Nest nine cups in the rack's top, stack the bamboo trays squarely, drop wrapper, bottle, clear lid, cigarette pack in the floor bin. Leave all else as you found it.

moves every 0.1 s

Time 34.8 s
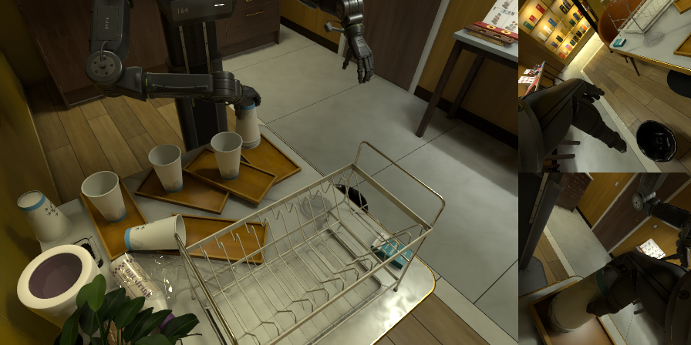C545 R489653476510598517547480586058t513502604i518573605m503574606r489569602l477568592e402605444 L579636502500600500459500591081t513510603i518411604m503411605r489410602l476412586e549602595

Rt500499500i500501500m500501500r500501500l500501500
R499497500t500499500i500502500m500502500r500502500l500502500
R498492501t500499500i500502500m500503500r500503500l500503500
R498482501t500498500i500503500m500503500r500503500l500503500
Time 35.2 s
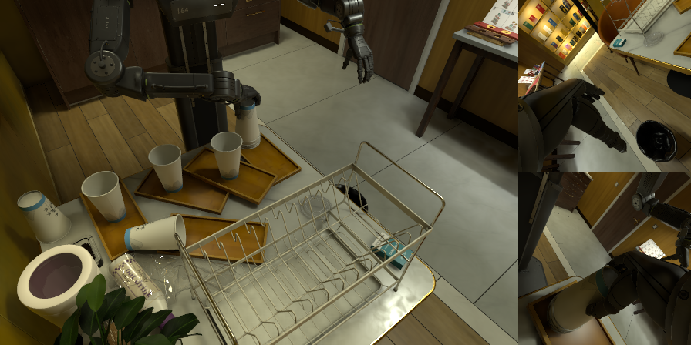C545 R489652475510598518547480586063t513500604i518575605m503576606r489571602l477570592e402605444 L579636502500600500459500591081t513510603i518411604m503411605r489410602l476412586e549602595

R494474492500506501500t500493500i500509500m500508500r500513500l500511497
R486470477500516502500t500489499i500513499m500513500r500518500l500516494
R477477461500527503500t500486496i499516496m500516497r500520497l500516493e457480493
R470488448501535504500t500487494i499514493m500515494r500514495l500515491
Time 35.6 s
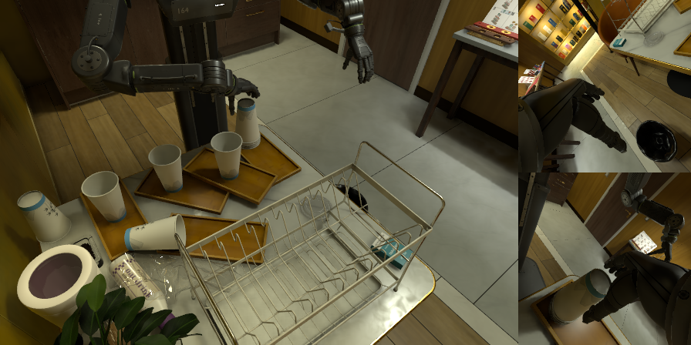C545 R485644469511598516561481577081t513489603i518590604m503589605r489590602l476586587e395600442 L579637502499600500459500591081t513510603i518411604m503411605r489410602l476412586e549602595

R466499440501540505500i499508495r500509495
R464504438502542505500i500506496
R464505437502542505500i500504497l500502498
R464506437502542504500i500503497
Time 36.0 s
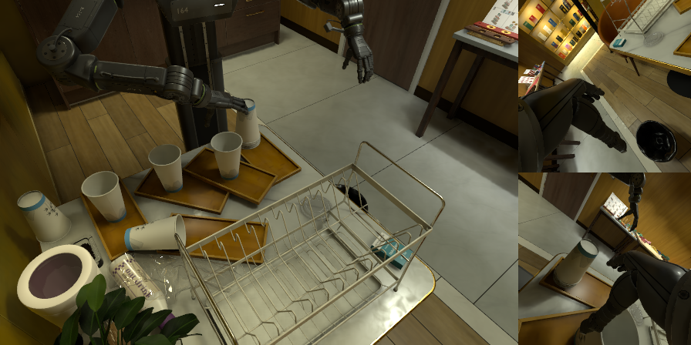C545 R474644448512599513591484539081t513480598i517595602m503599600r489599597l476595580e376595444 L579636502500600500459500591081t513510603i518411604m503411605r489410602l476412586e549602595

R464506437502543504500i500503497
R464506437503543504500i501503497e471485509
R464506436503543503500i501503497l499503498
R465506436504543503500i500503497
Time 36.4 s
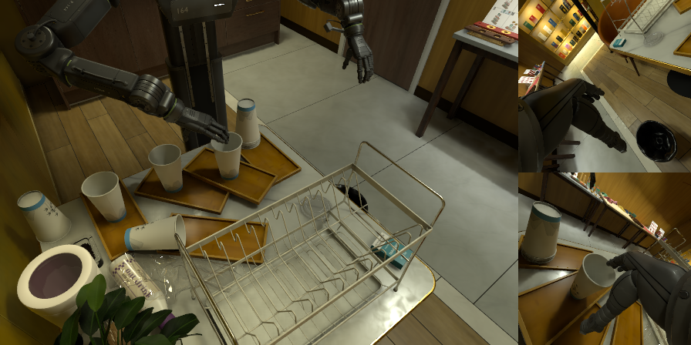C545 R462646426513599510599488489081t513480598i518595602m503599600r489599597l477594581e365590447 L579636502500600500459500591081t513510603i518411604m503411605r489410602l476412586e549602595

R465506436504543502500i500503497
R465506437504543502500i500503497
R465506437504543502500i500503497
R465506437504543501500i500503497
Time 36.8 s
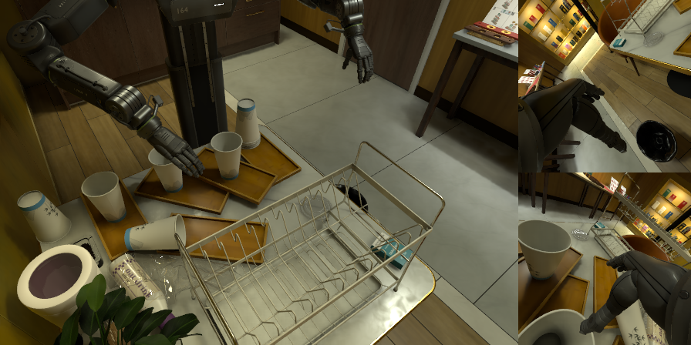C545 R450648404515598509581493442081t513480598i517595602m503599600r489599597l476596579e361589449 L579636502500600500459500591081t513510603i518411604m503411605r489410602l476412586e549602595

R465506437504543501500i500503497
R465506437504543500500i501503497
R465508438504543500500i501503497
R466509439503542499500i500503497
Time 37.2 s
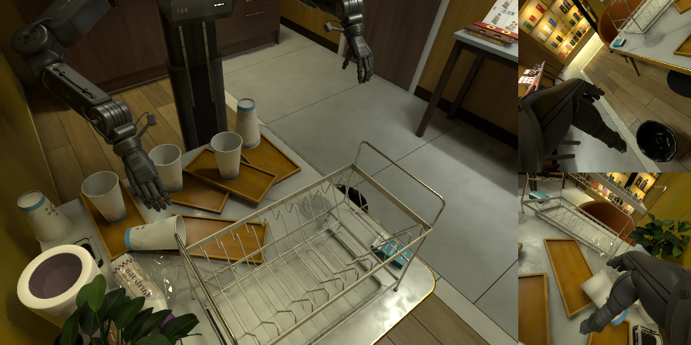C545 R438650382519598506543498410081t513480598i518595602m503599600r489599597l476596579e364591448 L579636502500600500459500591081t513510603i518411604m503411605r489410602l476412586e549602595

R473514449503535500500i500503497e525509490
R485521467501524500500i500503497
R495522483500513500500i500503497
R500515494i500503497
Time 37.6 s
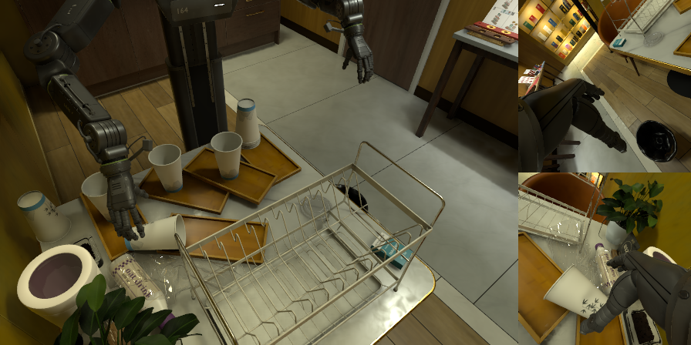C545 R431656368521598502511500401081t513480598i517595602m503599600r489599597l476596579e371594446 L579636502500600500459500591081t513510603i518411604m503411605r489410602l476412586e549602595

R501507499500502500500i500503497
Ri501503497
Ri501503497
Ri500503497
Ri500503497
Ri500503497
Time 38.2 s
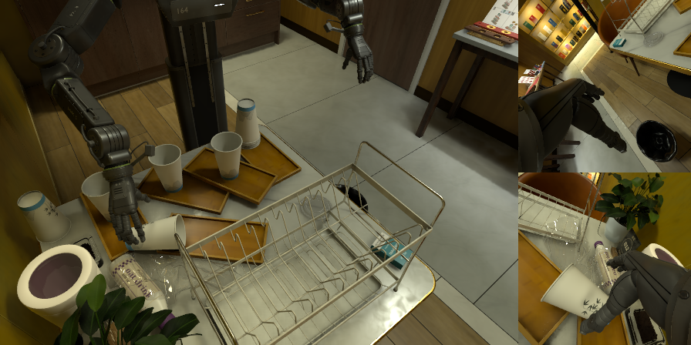C545 R432658367521598502510500400081t513480598i517595602m503599600r489599597l476596579e373595445 L579636502500600500459500591081t513510603i518411604m503411605r489410602l476412586e549602595

R499499501i500503497
Ri500503497
R500505501t500504502i500496501m501494503r500495503l500495504
R503516502
R506528502t500504502m500495503r500495503
R509538503t500502502m500497502r500497502l500497502
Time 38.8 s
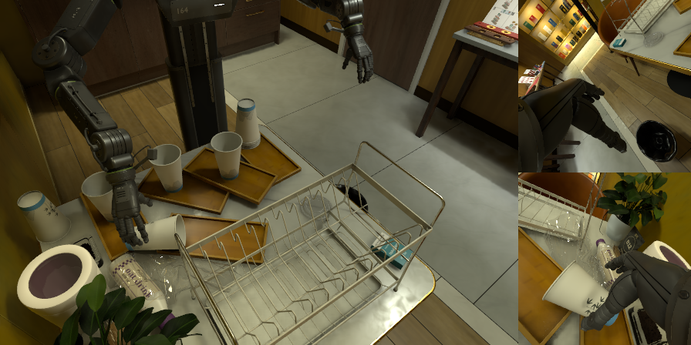C545 R433663367521598502510500400081t513484600i517588604m504593603r489594600l476592583e375597446 L578636502500600500459500591081t513510603i518411604m503411605r489410602l476412586e549602595

R509539502t500502502
R508537502t500503502
R505527502
R503515502
